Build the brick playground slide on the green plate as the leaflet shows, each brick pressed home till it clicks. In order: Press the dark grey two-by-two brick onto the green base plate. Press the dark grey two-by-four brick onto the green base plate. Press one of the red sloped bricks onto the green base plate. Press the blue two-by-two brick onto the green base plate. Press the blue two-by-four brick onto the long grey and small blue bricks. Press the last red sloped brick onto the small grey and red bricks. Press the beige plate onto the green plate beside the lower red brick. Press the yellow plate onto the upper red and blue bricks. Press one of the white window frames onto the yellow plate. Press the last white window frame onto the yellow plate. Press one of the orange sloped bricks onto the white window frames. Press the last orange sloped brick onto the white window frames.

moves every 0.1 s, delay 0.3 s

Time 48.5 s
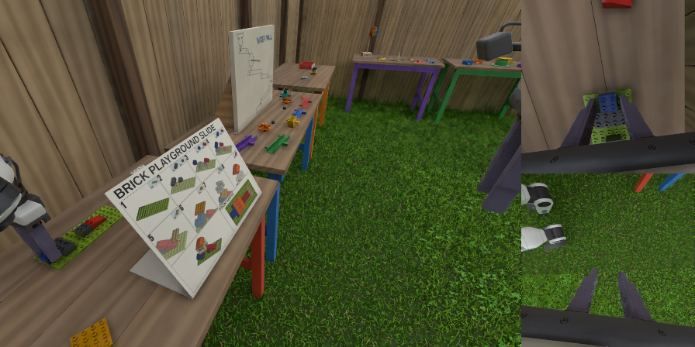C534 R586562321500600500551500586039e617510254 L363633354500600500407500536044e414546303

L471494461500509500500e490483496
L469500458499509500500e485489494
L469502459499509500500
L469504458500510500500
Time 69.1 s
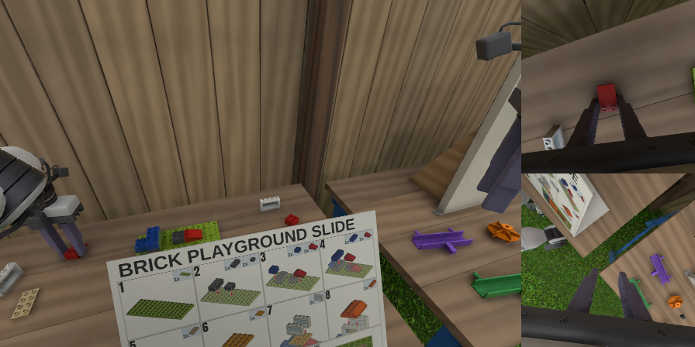C534 R586562321500600500551500586039e617510255 L375637358500600500599500512031e422543306

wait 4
L502490500500501500500
L506479501500503500500
L516469503500510500500
L527468504499516500500
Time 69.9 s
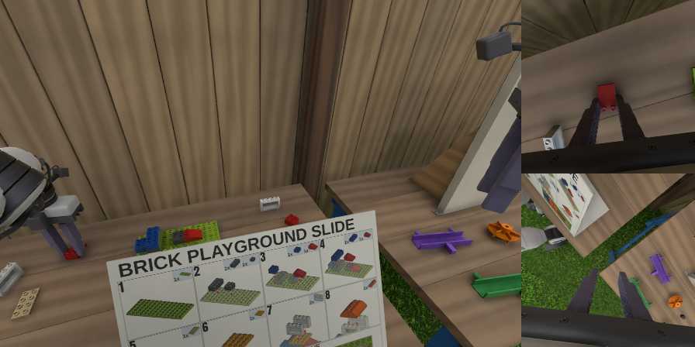C534 R586562321500600500551500586039e617510255 L375637358500600500599500512030e422543306

L535473506499521500500
L539479506500523500500
L540485507500524500500
L540489507499525500500
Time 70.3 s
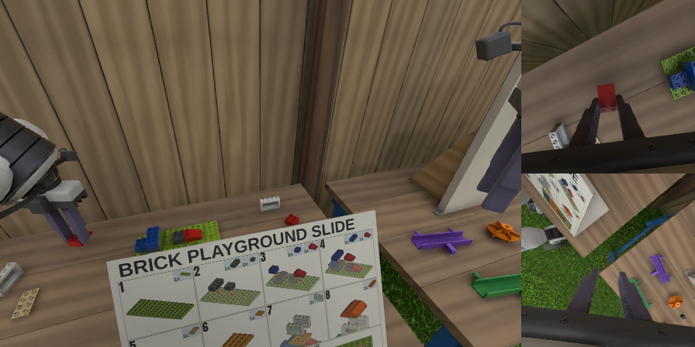C534 R586562321500600500551500586039e617510255 L384625359500600500600500495030e429534306

L541492507499525499500e527495497
L541494507500525499500
L541496507500525500500
L541498507500524500500
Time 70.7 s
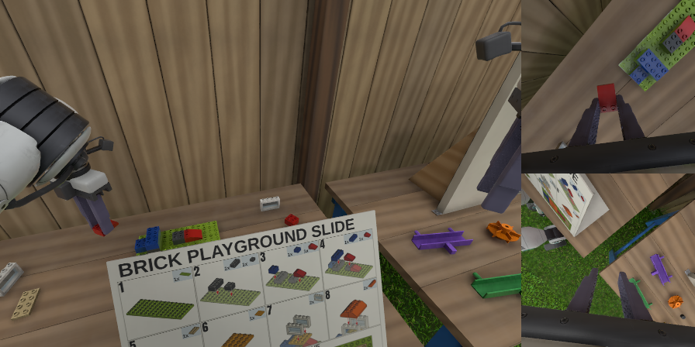C534 R586562321500600500551500586039e617510255 L401618362500600500591500458030e442527306

L541501507500524499500
L541503507500525499500
L541506507500525500500
L539510506500524500500
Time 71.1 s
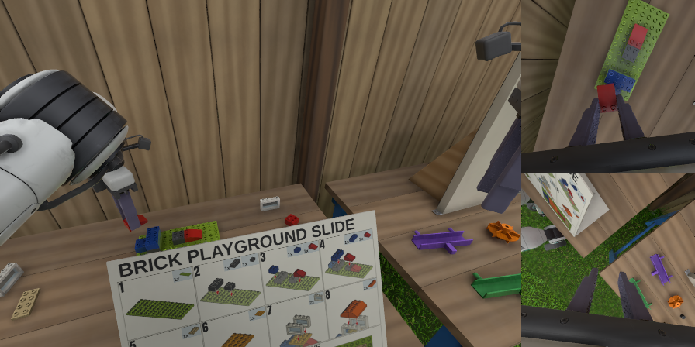C534 R586562321500600500551500586039e617510255 L419617365500600500569500428030e454525304

L533515506500520500500
L525518505500515500500
L516517503500509499500
L507514501500504499500
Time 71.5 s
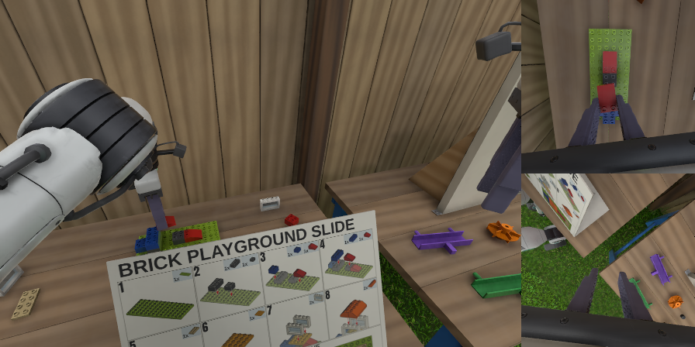C534 R586562321500600500551500586039e617510255 L436620368500600500539500408030e461526302

L501510500
L500507500
L500503500
hold
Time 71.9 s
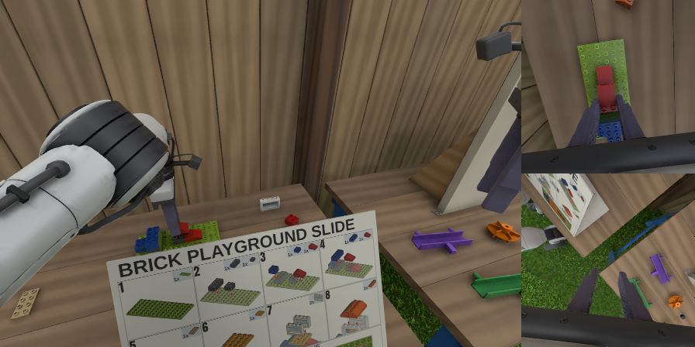C534 R586562321500600500551500586039e617510255 L442627369501600500527500404030e463531303

L500500500
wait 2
L500501501500501501500
L500502501
L500503500500501500500
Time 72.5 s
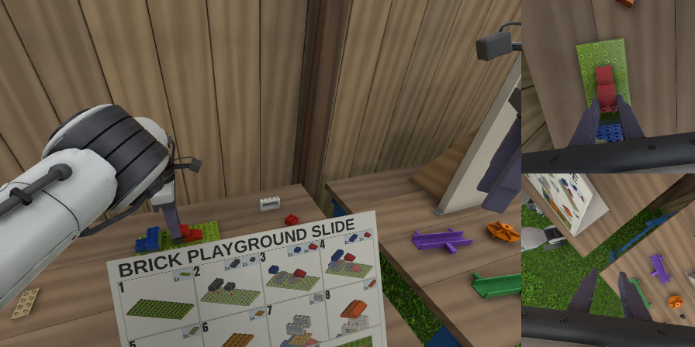C534 R586562321500600500551500586039e617510255 L442629369501600500528500404030e463532303

L499503500
L499504500
L500504500
L500506500
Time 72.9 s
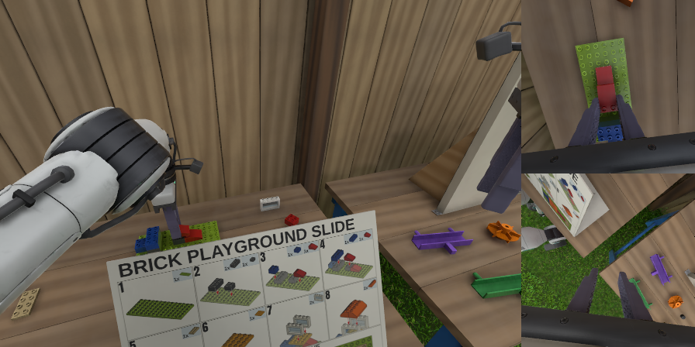C534 R586562321500600500551500586039e617510255 L442629369500600500526500404030e463533303

L500508500
L500512500
L500514499
L500513499
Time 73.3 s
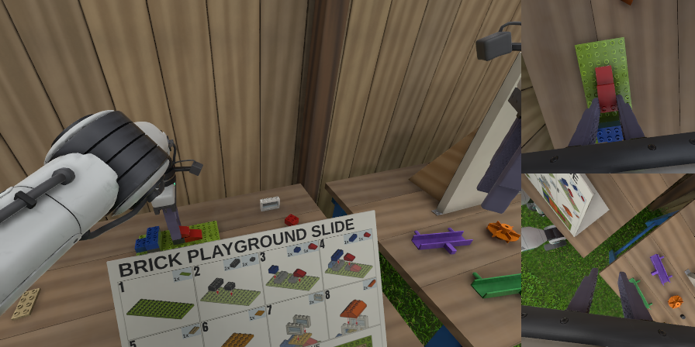C534 R586562321500600500551500586039e617510255 L442630369500600500526500404030e462534303

hold
hold
L500506499
L500502499500500500514
L500501499
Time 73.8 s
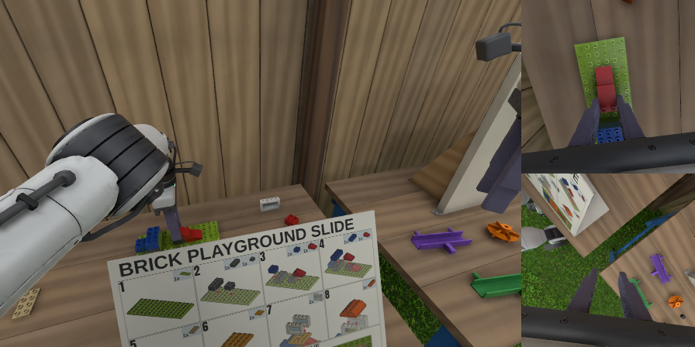C533 R586562321500600500551500586039e617510255 L442631370500600500526500404030e462535304

hold
L500500500
hold
hold
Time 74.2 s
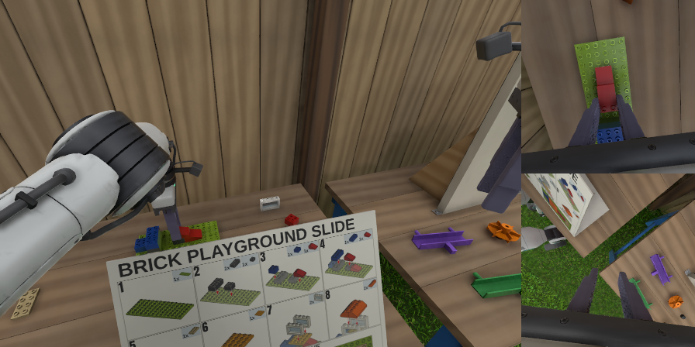C534 R586562321500600500551500586039e617510255 L442631369500600500526500404030e463534303

L500500500
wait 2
L501489500
L498479499500500500540
L488476492500500500540
L475481485500499500540
